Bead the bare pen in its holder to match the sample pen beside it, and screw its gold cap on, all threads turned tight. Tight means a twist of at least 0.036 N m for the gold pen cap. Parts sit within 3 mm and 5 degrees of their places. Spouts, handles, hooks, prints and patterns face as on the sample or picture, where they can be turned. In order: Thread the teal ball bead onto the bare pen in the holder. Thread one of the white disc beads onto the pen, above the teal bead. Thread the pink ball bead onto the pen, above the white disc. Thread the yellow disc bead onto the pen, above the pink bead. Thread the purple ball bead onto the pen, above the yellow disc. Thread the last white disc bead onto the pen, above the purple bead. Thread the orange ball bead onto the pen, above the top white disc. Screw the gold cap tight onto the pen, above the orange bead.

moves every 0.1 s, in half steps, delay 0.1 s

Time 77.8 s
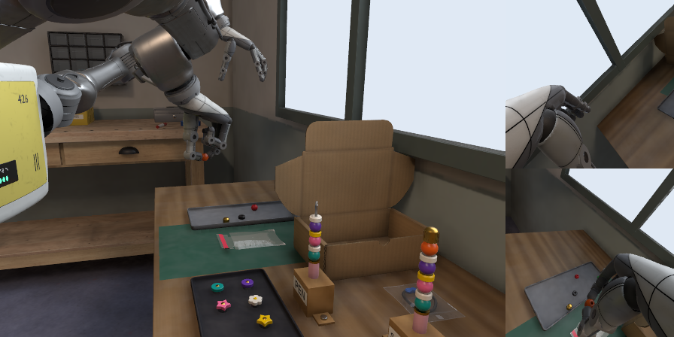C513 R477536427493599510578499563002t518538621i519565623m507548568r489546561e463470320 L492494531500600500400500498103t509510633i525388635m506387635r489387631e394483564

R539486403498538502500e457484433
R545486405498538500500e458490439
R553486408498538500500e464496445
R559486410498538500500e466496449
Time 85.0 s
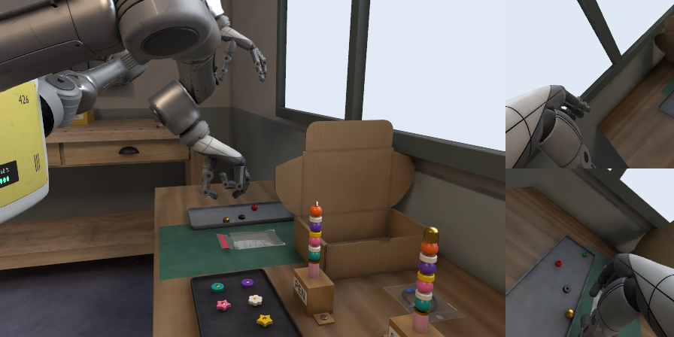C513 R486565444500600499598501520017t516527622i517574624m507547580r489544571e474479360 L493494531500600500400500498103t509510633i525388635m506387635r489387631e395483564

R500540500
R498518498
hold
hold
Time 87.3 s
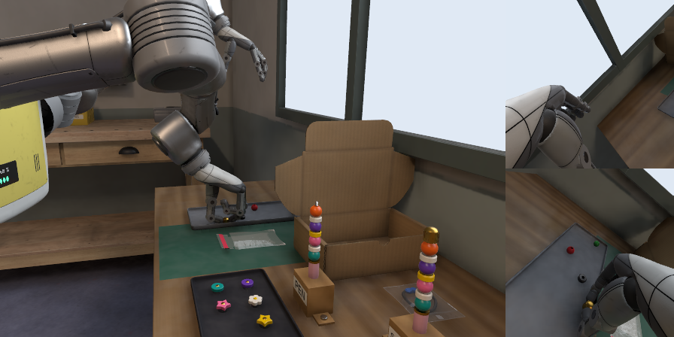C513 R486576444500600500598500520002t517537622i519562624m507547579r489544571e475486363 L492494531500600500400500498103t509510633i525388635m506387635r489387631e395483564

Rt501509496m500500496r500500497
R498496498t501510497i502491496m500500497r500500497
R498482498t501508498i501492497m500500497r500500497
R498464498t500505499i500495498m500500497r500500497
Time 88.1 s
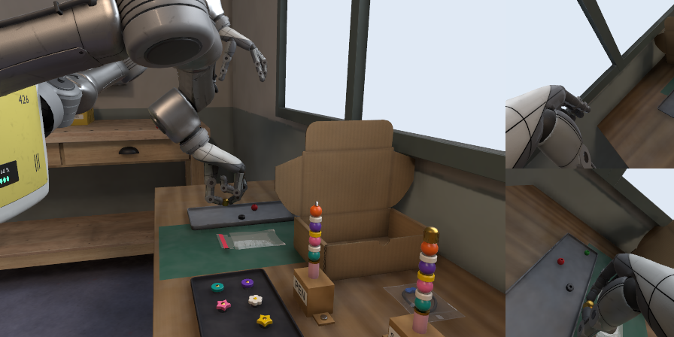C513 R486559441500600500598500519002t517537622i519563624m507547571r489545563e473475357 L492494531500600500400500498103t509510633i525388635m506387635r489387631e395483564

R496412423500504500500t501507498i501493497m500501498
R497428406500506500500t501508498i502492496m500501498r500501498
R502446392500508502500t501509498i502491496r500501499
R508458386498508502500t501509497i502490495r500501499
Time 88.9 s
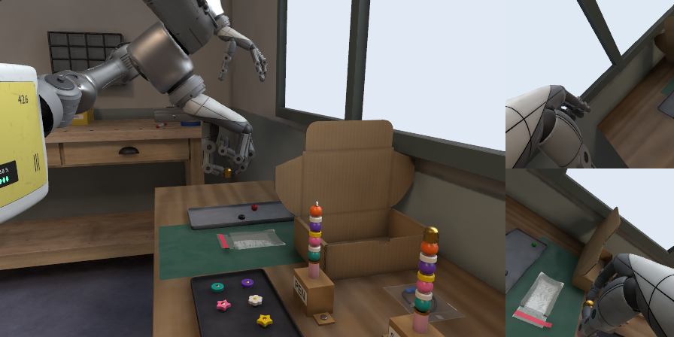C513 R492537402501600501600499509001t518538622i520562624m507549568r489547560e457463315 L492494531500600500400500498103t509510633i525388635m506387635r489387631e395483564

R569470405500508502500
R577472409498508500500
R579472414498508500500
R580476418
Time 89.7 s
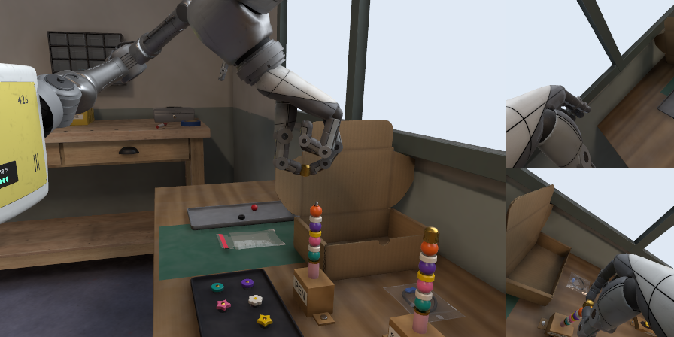C513 R522529369500600500600500502001t518538622i520562624m507549568r489547560e447470296 L492494531500600500400500498103t509510633i525388635m506387635r489387631e395483564

R511506487
Rt501506498i500493497m500500499
Rt501503499i500495498
R496498500m500500501r500500501
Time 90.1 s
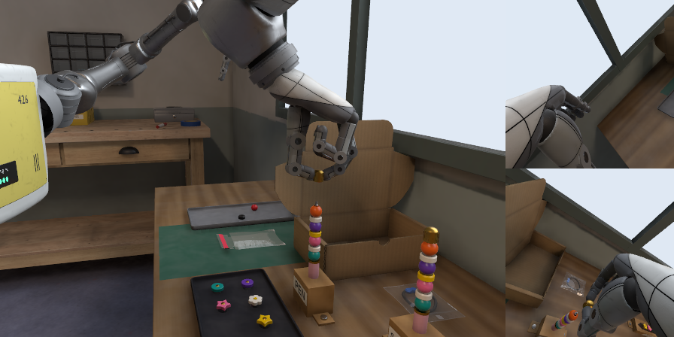C513 R523530368500600500600500502002t518537622i519563624m507549568r489547560e447470296 L492494531500600500400500498103t509510633i525388635m506387635r489387631e395483564

Rt501504499r500499501
Rm500499502r500499502
hold
R496498500
hold
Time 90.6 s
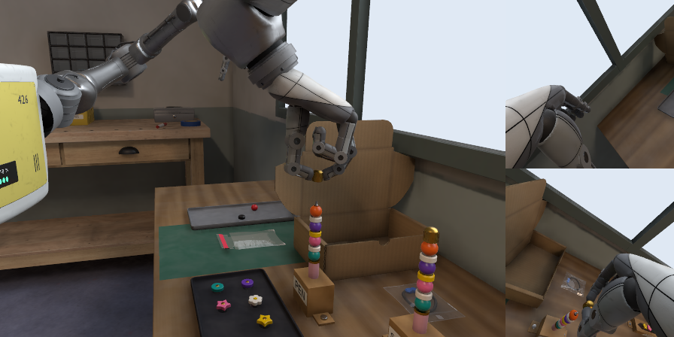C513 R523530368500600500600500502002t517537622i519563624m507548570r489546562e447470296 L492494531500600500400500498103t509510633i525388635m506387635r489387631e395483564

hold
hold
R498510498e504500504
R498522500
R498528500
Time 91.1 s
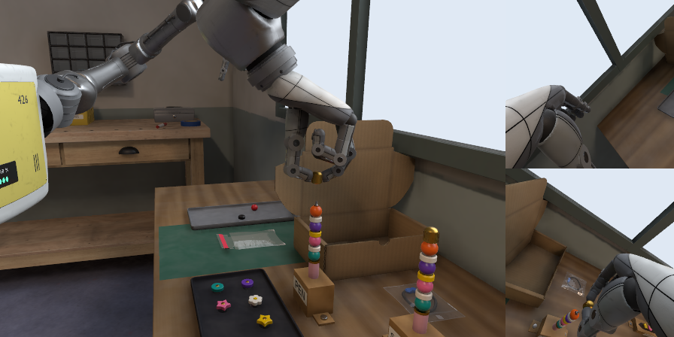C513 R523532368500600500600500502002t517537622i519563624m507548570r489546562e448470296 L492494531500600500400500498103t509510633i525388635m506387635r489387631e395483564

R500526500
R498522498
R498518498
R498514498
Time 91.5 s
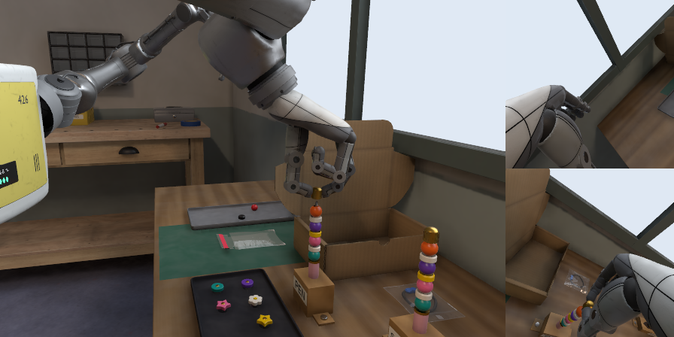C513 R523537368500600500600500502002t517537622i519563624m507548570r489546562e449472296 L492494531500600500400500498103t509510633i525388635m506387635r489387631e395483564

R498510498500508500500
R496506498500546500500
R496502498500588500500
R498500502500610500500m500500501e555474594
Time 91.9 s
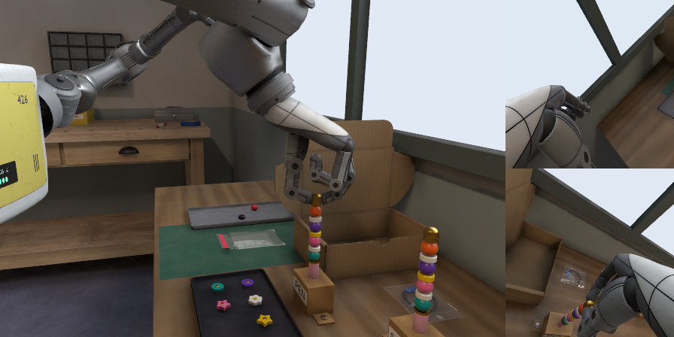C513 R523538368500600501596500472002t517537622i519562624m507548570r489546562e453470302 L492494531500600500400500498103t509510633i525388635m506387635r489387631e395483564

R498500502498616500500t502506498m500501500r500500499
R498500500498618500500t502507498i501493498m500501499
R496500498498618500500t502508498i501492497m500501498r500501498
R496500500498618502500t502509497e544502606
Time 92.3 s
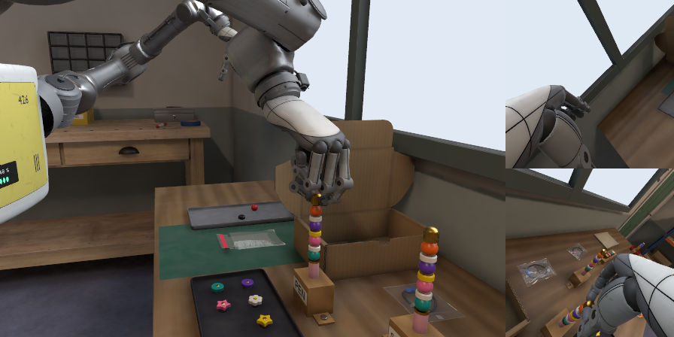C513 R523538368501600501544501410002t517537622i519562624m507549569r489546561e463469321 L493494531500600500400500498103t509510633i525388635m506387635r489387631e395483564

R496502500498616504500t502510497i502491496e532484613
R498500502498618502500e524484610
R498498500498618500500e521502592
R500498500500618500500
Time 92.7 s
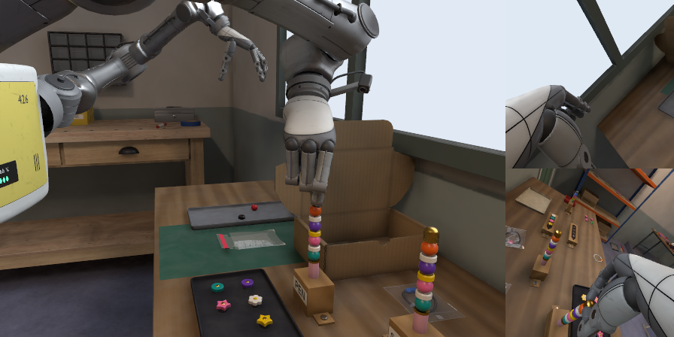C513 R523538369500600500464500407002t518538622i520562624m507549568r489547560e468466341 L492494532500600500400500498103t509510633i525388635m506387635r489387631e394483564

R500500498500616500500e527556536
R498502498500616500500e522552522
R498500500500616500500e516542507
R500500500502618500500
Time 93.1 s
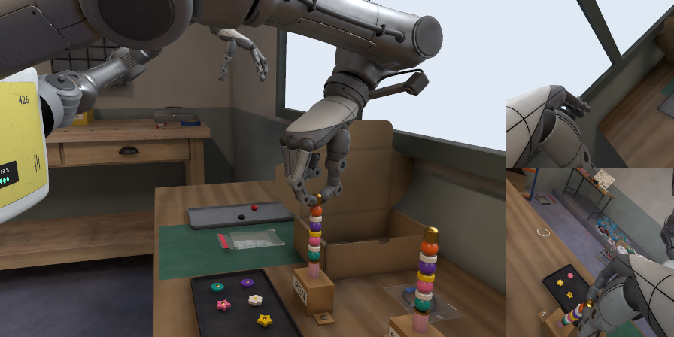C513 R523538369500600499407500464002t518538622i520562624m507549568r489547560e472475345 L493494531500600500400500498103t509510633i525388635m506387635r489387631e394483564

R500500498502616500500
R498500494502618500500
R498500496502618498500e478498414
R498500496502618498500
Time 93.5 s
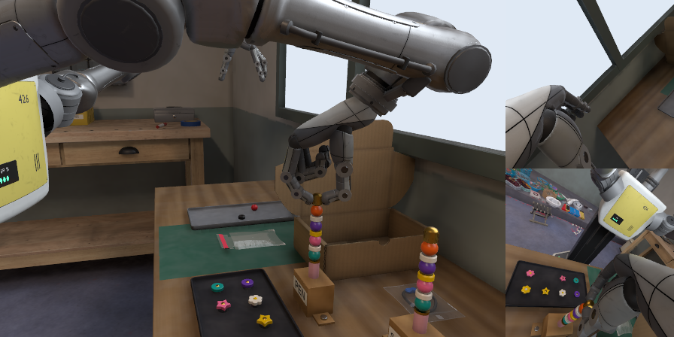C513 R523539369500600498410501544002t518538622i520562624m507549568r489547560e470478331 L493494531500600500400500498103t509510633i525388635m506387635r489387631e394483564

R498498498502618498500
R498498496504618498500
R498498496504616498500e433458405
R498498496504618498500
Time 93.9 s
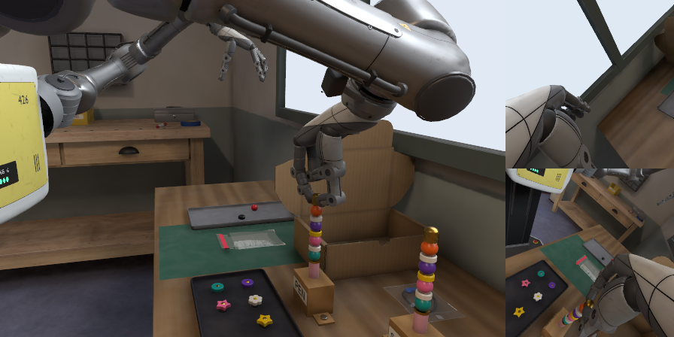C513 R524539369499600498472501596002t518538622i520562624m507549568r489547560e459471311 L492494531500600500400500498103t509510633i525388635m506387635r489387631e394483564

R496500498502610498500e433464429
R496498498504572496500
R498498498504528496500
hold
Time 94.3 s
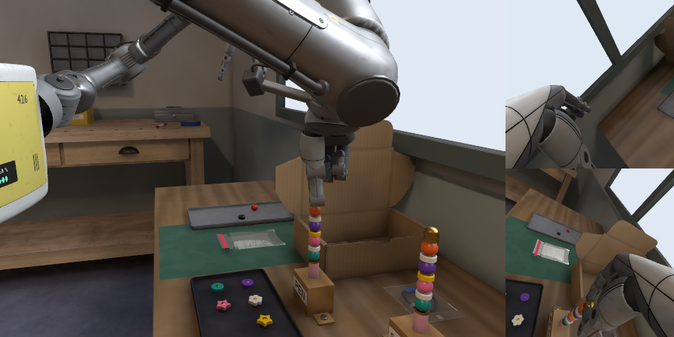C513 R523538368500600500524500597002t518538622i520562624m507549568r489547560e449465301 L492494531500600500400500498103t509510633i525388635m506387635r489387631e394483564

Rt502506498i500493497
Rt503504499i500496498
R496498500500500500500t502503499i500497498
R498498500500504500500t501501500i501499500
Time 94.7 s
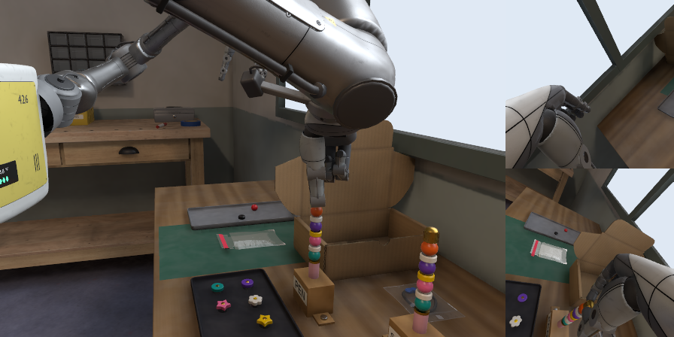C513 R523538368500600500524500597002t518537622i519563624m507549568r489547560e449465301 L492494531500600500400500498103t509510633i525388635m506387635r489387631e394483564

Rt500500499i501500500
R498500498t500499500
R496500498500490500500i500500499
R496500498500450500500t500499500i500501500
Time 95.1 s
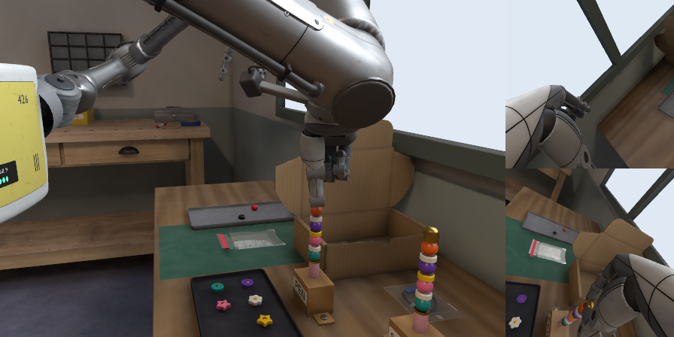C513 R523539368500600500523500597004t517536622i520564624m507549568r489547560e449465301 L492494531500600500400500498103t509510633i525388635m506387635r489387631e394483564

R498500500500410500500t500497500i500503500
R500500500500388500500i500503500
R500500502500382500500i500503500m500499502r500499502
R498498502500382500500t500500501i499502500m500499506r500499505
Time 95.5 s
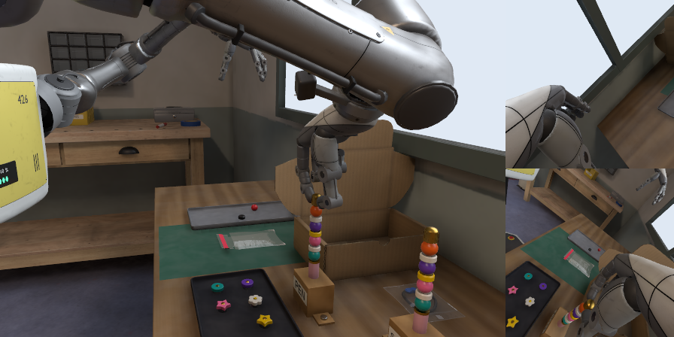C513 R524539368501600501454500589008t517533622i520567624m507548569r489546561e462475313 L493494531500600500400500498103t509510633i525388635m506387635r489387631e395483564

R496498502498382502500t500501500m500500506r500499506e563538621
R496496500498382502500m500500507r500499506
R496496502496382500500m500500506r500499505
R494498500496384500500m500499505r500498504e525494602
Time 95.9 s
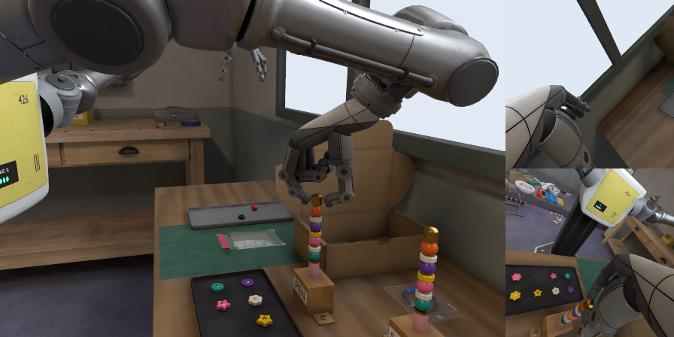C513 R523539369501600501403500526008t517534622i519568624m507548577r489545568e472480334 L493494531500600500400500498103t509510633i525388635m506387635r489387631e394483564

R494498500496382500500m500500502r500499503
R496496500498382500500m500500501e497458570
R496496498498382500500
R496496496498384500500
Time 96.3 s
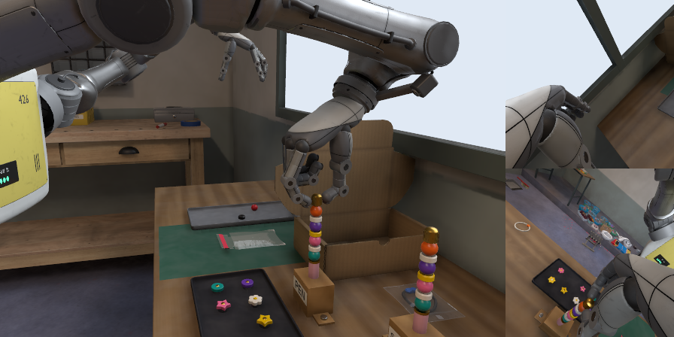C513 R523539369500600501415501447008t517534622i519568624m507547580r489544571e471471346 L492494531500600500400500498103t509510633i525388635m506387635r489387631e394483564

R496496496498382500500
R496496496498382500500e468436494
R498496496498384498500
R498496498498382498500
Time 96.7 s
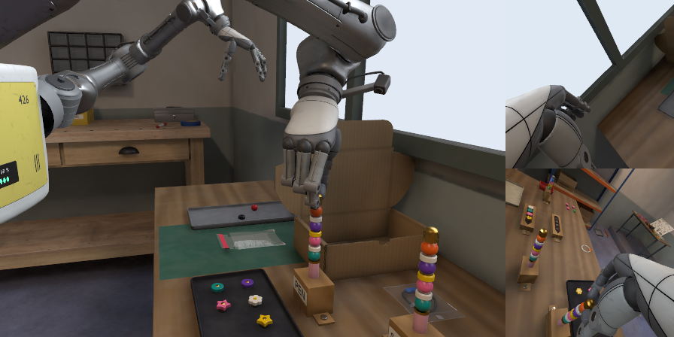C513 R523539369500600500483500402008t517534622i519568624m507547580r489544571e464458344 L492494531500600500400500498103t509510633i525388635m506387635r489387631e395483564

R498496498500384498500
R498498498500382500500e459462431
R498498496500384500500
R498496498502384498500
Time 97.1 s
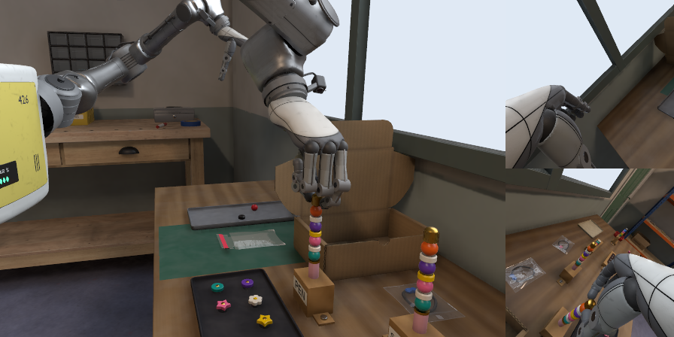C513 R523539368499600499561500421008t517534622i519568624m507547580r489544571e456450330 L492494531500600500400500498103t509510633i525388635m506387635r489387631e395483564

R498498498502384498500e456508394
R498498498502382500500
R498498496502390500500
R498496496502430498500
